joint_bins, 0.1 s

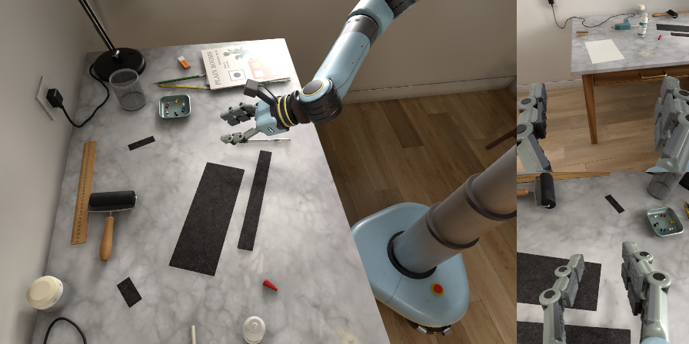R joints -16 40 100 -17 -71 -104, 361 -621 176, 33 -75 -57, -85 -50 16, 42. L joints -11 42 83 -50 57 -105, 430 338 227, 58 -79 -20, -81 -58 -4, 104. Torso joints 586. Camera 721 -303 735, -46 -29 -84, -58 81 4

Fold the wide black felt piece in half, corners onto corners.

128 127 126 127 129 128 102 129 127 126 127 129 127 255 128
